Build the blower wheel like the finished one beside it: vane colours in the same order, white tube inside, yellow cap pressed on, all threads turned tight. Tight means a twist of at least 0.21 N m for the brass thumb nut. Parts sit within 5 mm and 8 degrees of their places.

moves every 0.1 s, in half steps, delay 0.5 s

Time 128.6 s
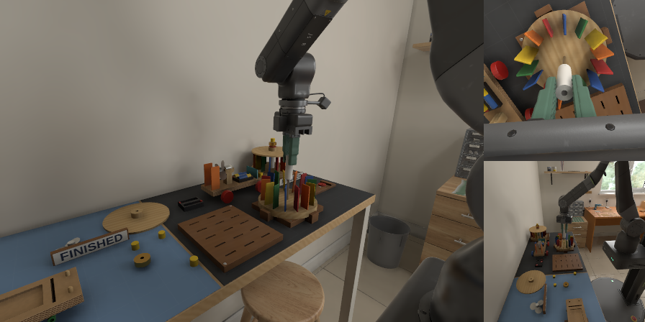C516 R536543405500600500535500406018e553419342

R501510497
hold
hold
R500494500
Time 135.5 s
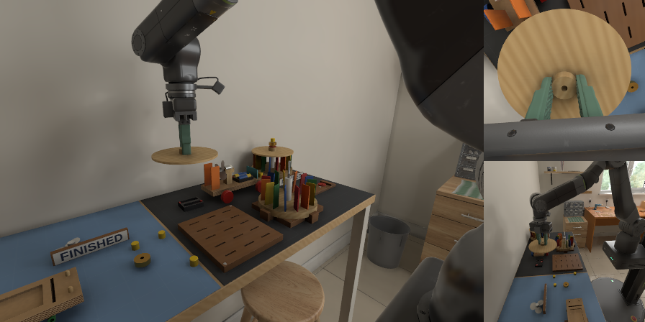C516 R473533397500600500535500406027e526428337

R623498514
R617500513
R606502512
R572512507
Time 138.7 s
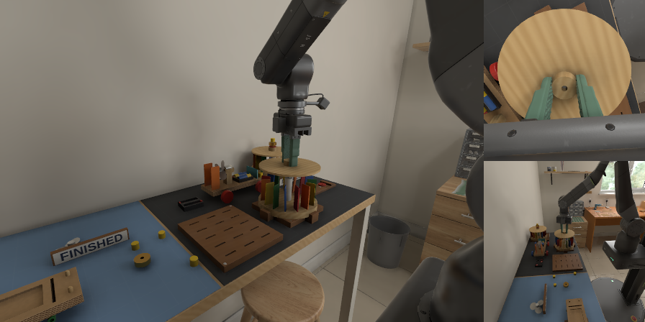C516 R536543405502600500535500406027e552419342

R501514497
R501510497
hold
hold
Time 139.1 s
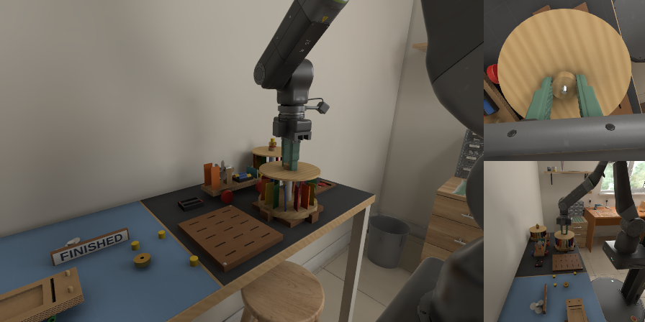C516 R536545405502600500535500406027e552420343

hold
R501502497
R501506497
R502508499
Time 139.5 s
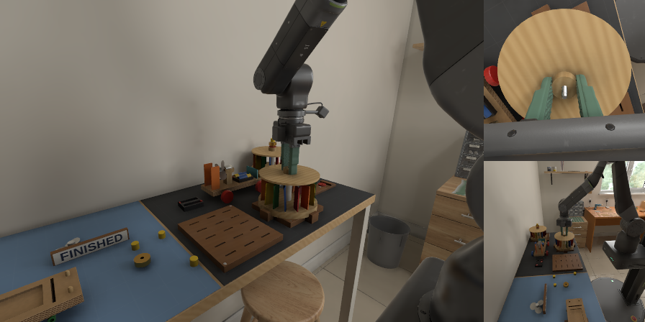C516 R535548405502600500535500406027e551421345

R500506500500500500512
hold
R501500497
hold
hold
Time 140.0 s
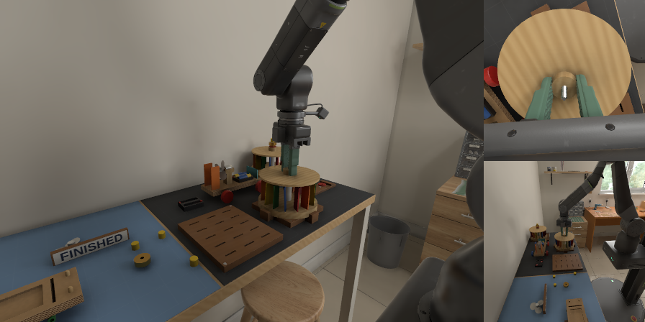C516 R535549405502600500535500406027e550421345

hold
R501496497
R501482497
R502464499
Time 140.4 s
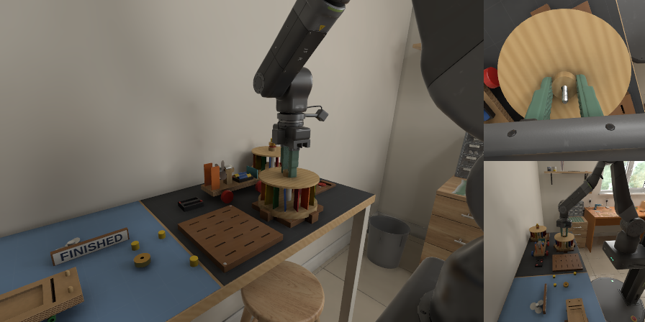C516 R535550405502600500535500406037e550422346

R505436504502498499500
R515420515500494500500
R541442544500490500500
R569478575500488500500
R581498589500486500500
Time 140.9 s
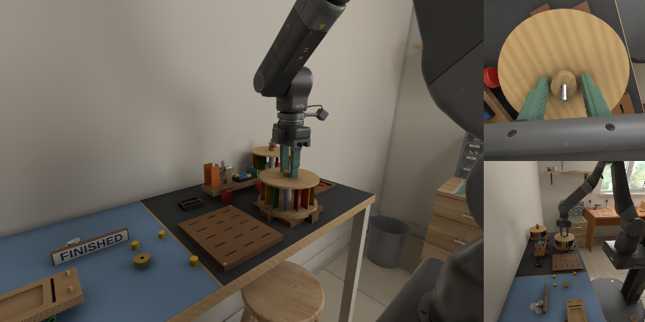C516 R536549405502600500535499406039e550421345

R583500589500486500500
R582500588500486500500
R582502588500486500503
R579516585500486500500
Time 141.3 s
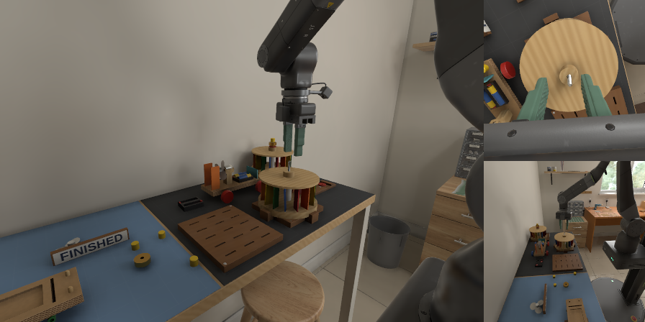C516 R540535410502600501539500408039e556418340

R571536575501484502500
R547572550501484502500
R522600525502486499500
R506610506502486499500
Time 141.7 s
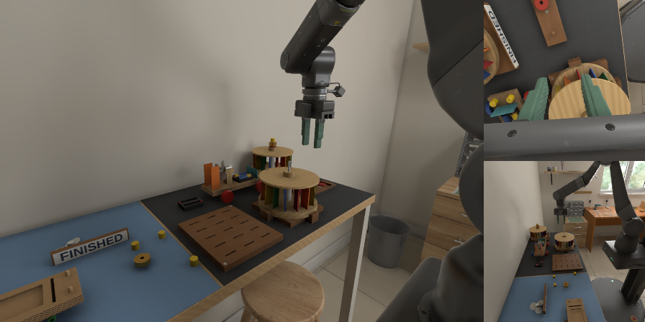C516 R557535429501600500548500412039e561423354

R501602497502488499500
R500576496500492500500
R498546496
R499518498
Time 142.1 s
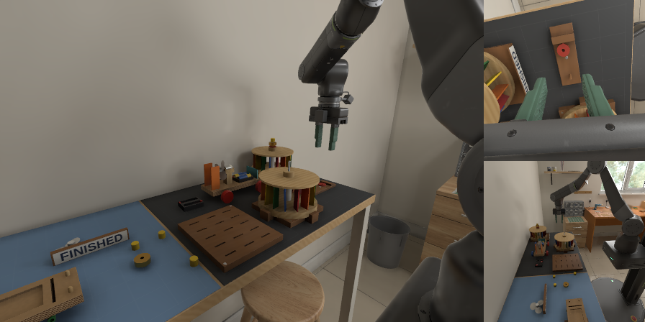C516 R572544446500600499558500418042e567433369

hold
R499498498
hold
R499500498
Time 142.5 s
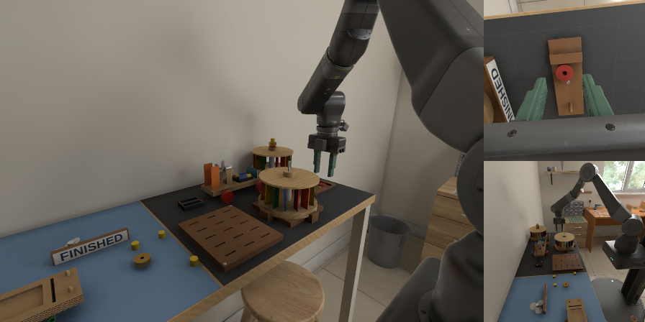C516 R573565447500600499565499424042e566443379

R500508496
R499520494
R498524496
R498520496502500499497
hold
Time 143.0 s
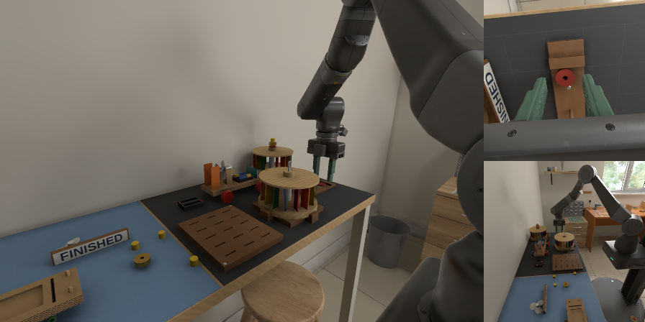C516 R572568447500600499565500424042e565445380

R501500497
R501498497500500500497
hold
R499498498500500500497
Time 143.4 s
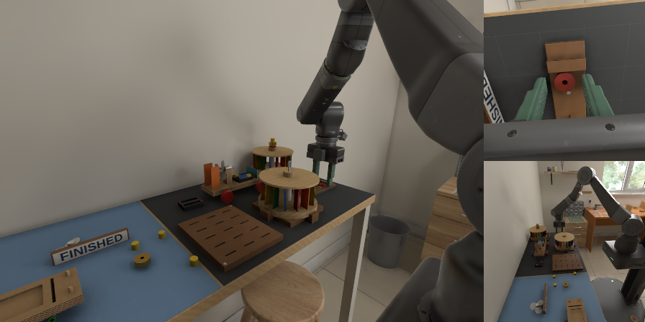C516 R572572446500600500565500424042e565447382

hold
R501498497500500500497
hold
R499498498501500502497
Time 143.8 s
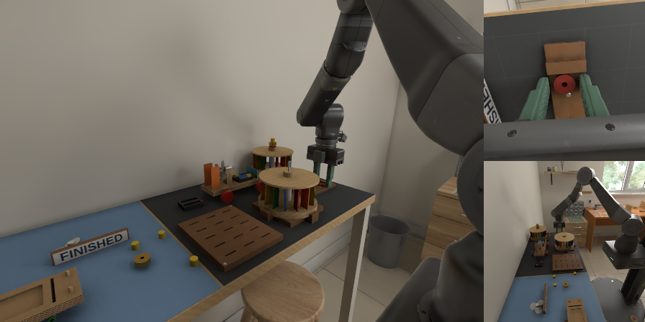C516 R572573446500600500565500424036e565447382

R499498498
R501498497500500500497
hold
R499498498500500500497
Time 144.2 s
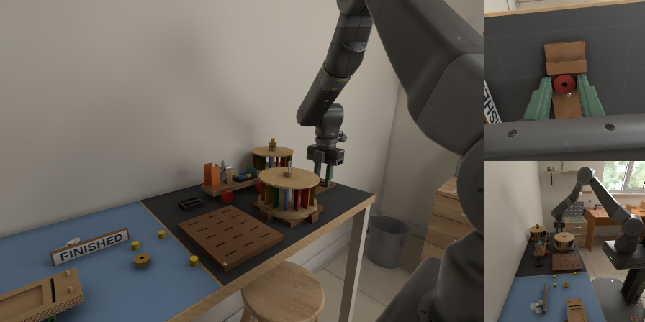C516 R572573446500600500565500424030e565447382

hold
hold
R501496497
R501480497
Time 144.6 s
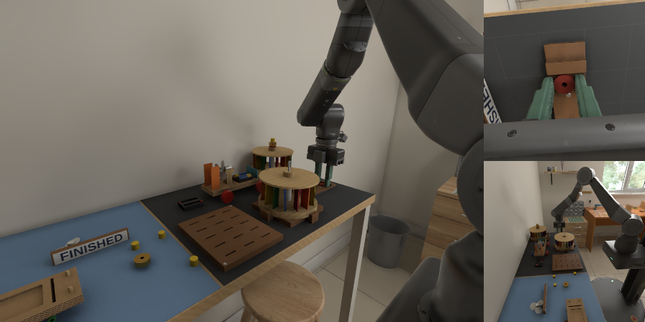C516 R572573446500600500565500424025e565447382

R499458498
R499424498
R498394496
R497376495
R492376489
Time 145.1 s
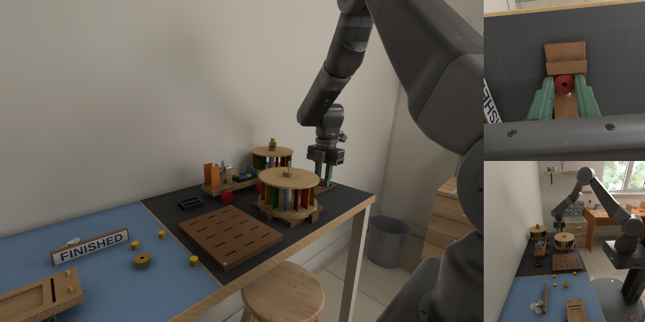C516 R572573446500600500565500424024e565447382

R470396464
R444424437
R424458416
R416484404
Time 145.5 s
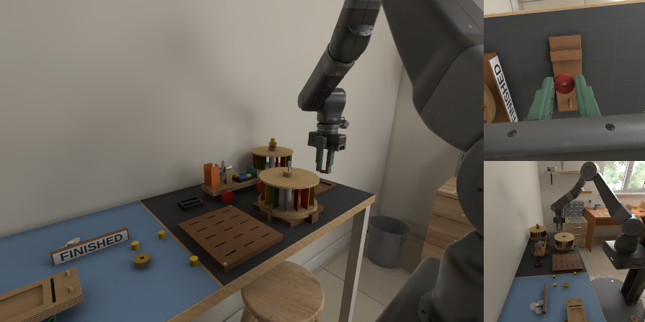C516 R572558446500600500565500424024e566439375

R412498402
R414500401
R416500404
R425502413
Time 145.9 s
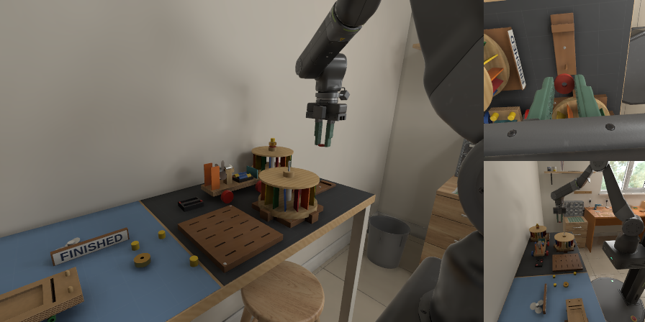C516 R566536439500600500565500424024e565427361

R449512441
R474522468
R492518489
hold
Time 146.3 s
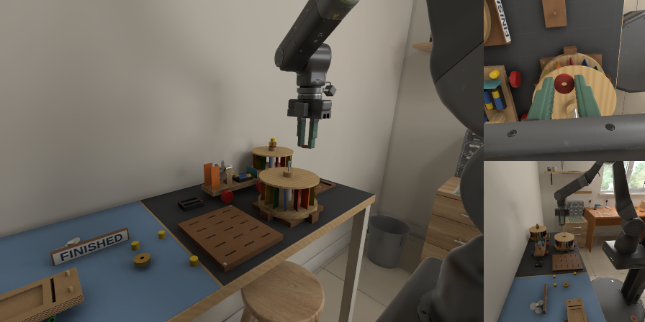C516 R547534419500600500565500424024e559419345

hold
hold
R500506500
R502514499
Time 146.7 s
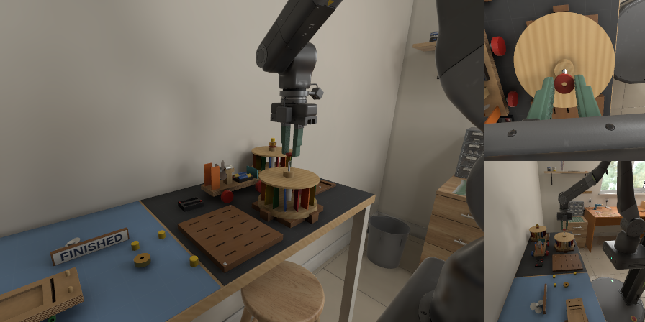C516 R536537405500600500565500424024e555417338

R502514499
R502510499
hold
hold
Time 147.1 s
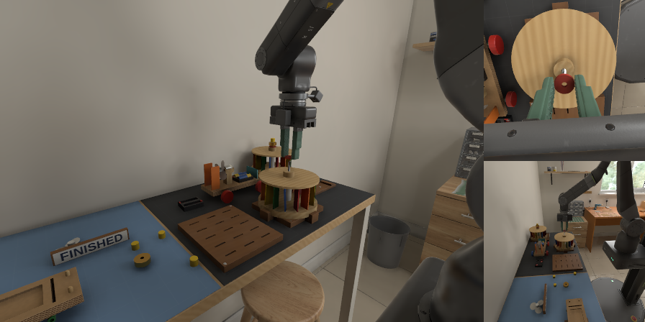C516 R535538405500600500565500424024e555417339

hold
R499514498
R499528498
R502528499
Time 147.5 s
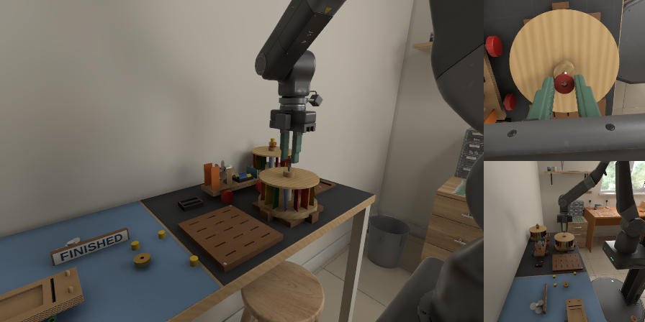C516 R536541405500600500565500424024e554418341

R502520499500500500510
hold
R501502497
hold
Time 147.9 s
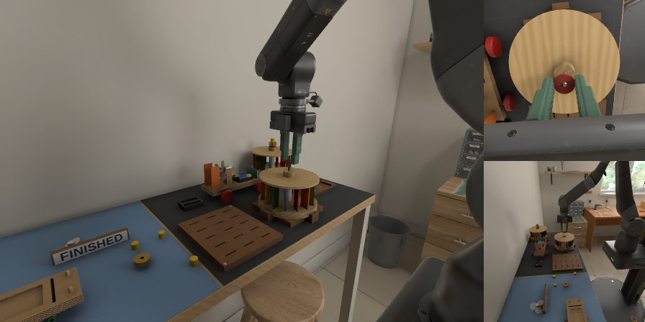C516 R536542405500600500565500424025e553419341

hold
hold
R499496498
R499484498
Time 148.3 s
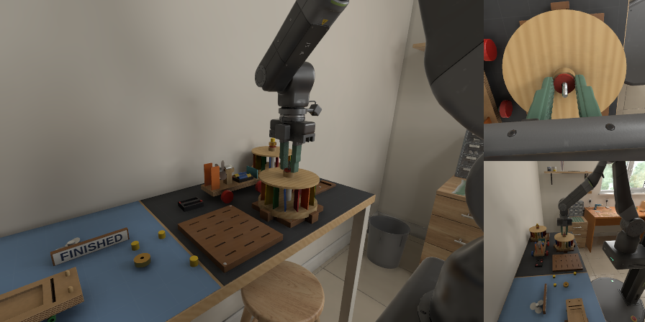C516 R536547406500600500565500424025e552420344

R498466496500498500500
R489446488500484500500
R472438476500468500503
R442458454500454500500
R415484437500446500500
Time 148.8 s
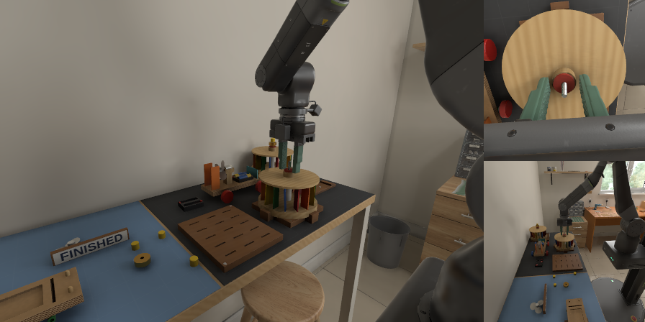C516 R536547406500600500565500424035e552420344

R403498427500444500500
R403500427500444500500
R403500427500444500500
R402500425501444502500
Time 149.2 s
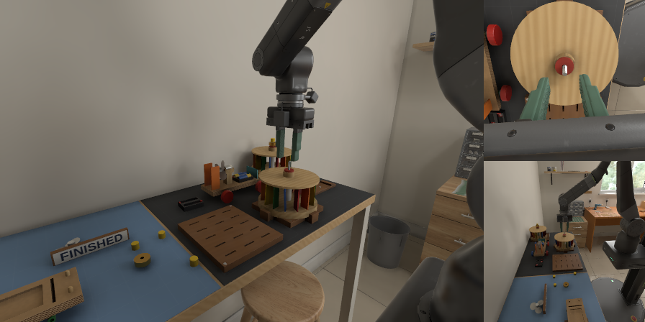C516 R533537403500600500573500432035e554417337

R400500426499444503503
R403498427498444501500
R403500427498444501500
R403500427498444501504
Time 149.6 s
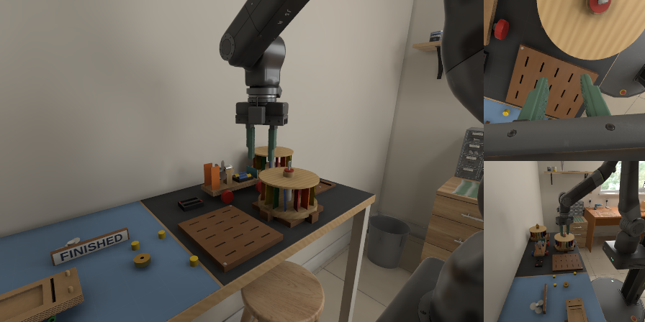C516 R513535389501600500594500467038e548415329

R401500428498444501500
R404502429501444502500
R408518433501438502500
R418540439498434501503
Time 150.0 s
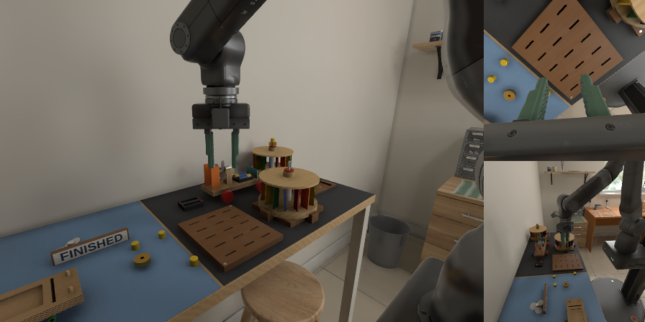C516 R492535373500600500600500509038e541416322

R446574458498434501500
R475602479498438501500
R495608496498446501500
R500598500501454502500
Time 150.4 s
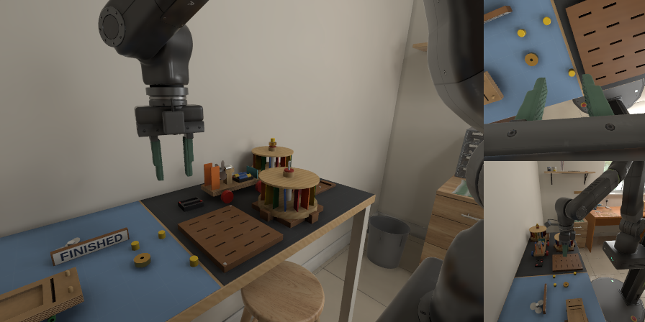C516 R470535358500600500587499549042e531419317

R503570501501472502500
R504542500500488500500
R504518500
hold
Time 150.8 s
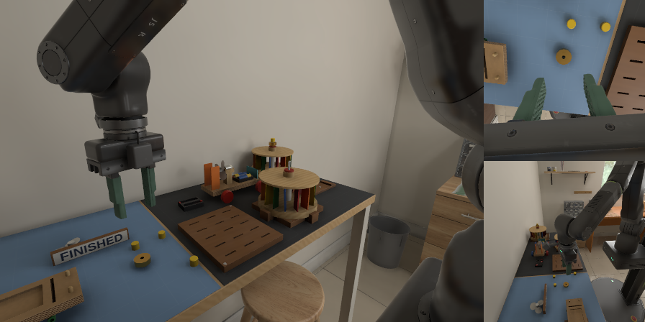C516 R458550348501600500554500584045e516427316

hold
hold
hold
R503498501
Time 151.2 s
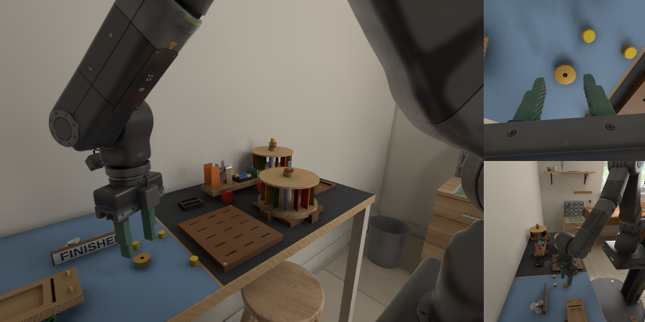C516 R458566348501600500533500594045e507435318

R505498502
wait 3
R502512499501510502500
R502528499501520502500
R502532499500520500500
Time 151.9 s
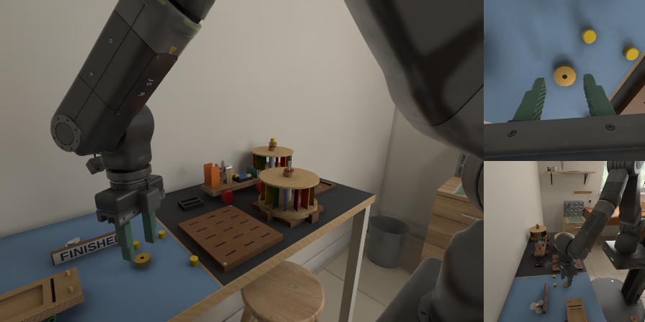C516 R458567348501600500533500594045e506436318

R503528501498516501460
R503514501498508501460
R503504501500502500460
R502498499
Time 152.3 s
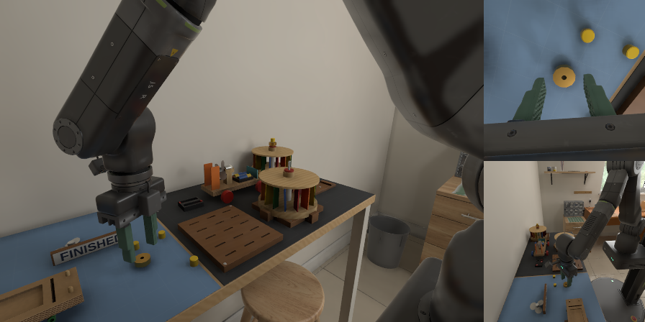C516 R458569348500600500538500592045e506436319

R502498499500500500467
hold
R503496501
R502482499
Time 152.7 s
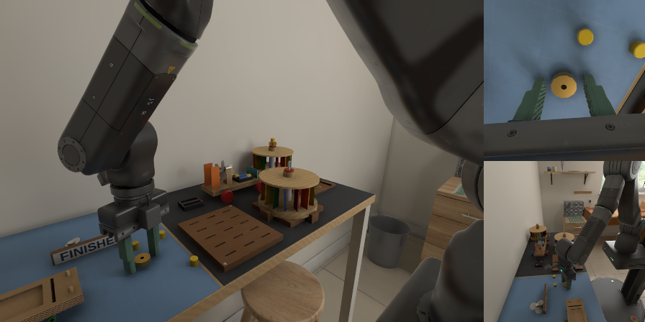C516 R458574348500600499547500588043e503440320

R502464499501498502500
R504434498501486502500
R504408500500470500500
R503388501500454500500
R504382503500442500500
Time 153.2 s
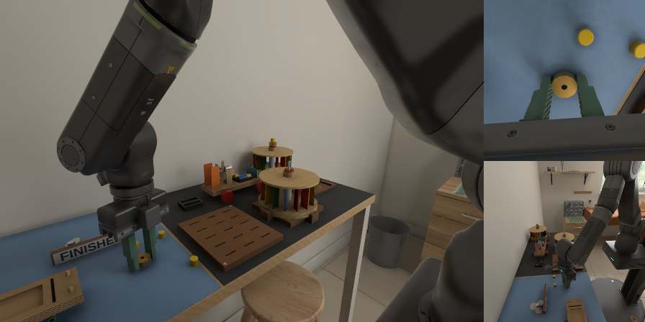C516 R458574348500600500547500588029e502440320

R518384513500432500500
R539398527499426498500
R567434546499426498500
R587470562502430499500
